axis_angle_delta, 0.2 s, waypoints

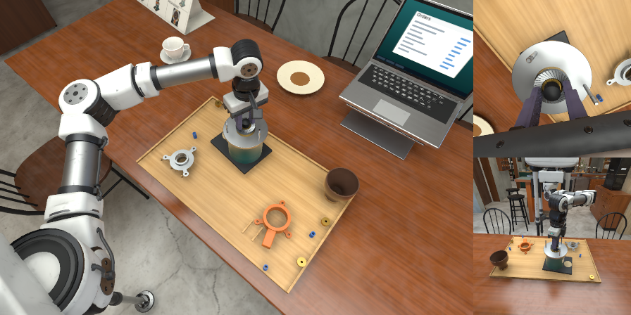R 771 52 906, 0 0 -100, -94 35 0, 33. Base. Camera 385 -250 1537, 38 34 -86, 64 -77 -2

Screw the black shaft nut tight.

position: 0.0 0.0 0.0; rotation: 0.00 0.00 1.00 30.5
base: 0.0 0.0 0.0
